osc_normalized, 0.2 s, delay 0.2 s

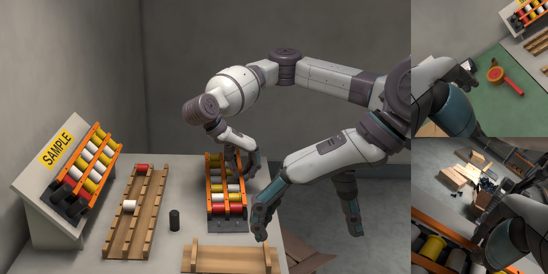R 591 -218 70, -4 0 -100, -100 -4 4, 7, tips 22 45 153, 33 72 155, 9 72 155. L 520 398 335, 0 0 -100, -100 0 0, 119, tips 22 14 152, 30 -130 154, 6 -130 154. Base. Camera 654 929 726, 4 -91 -42, -100 -4 0

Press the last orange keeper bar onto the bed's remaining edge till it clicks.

[-0.010, 0.006, -0.009, -0.001, -0.013, 0.021, 1.00, 0.000, 0.000, 0.000, 0.000, 0.000, 0.000, 0.000, 0.000, 0.000, 0.000, 0.000, 0.000, 0.000, 0.000, 0.000, -1.00, 0.000, 0.000, 0.000, 0.000, 0.000, 0.000, 0.000, 0.000, 0.000, 0.000, 0.000, 0.000]
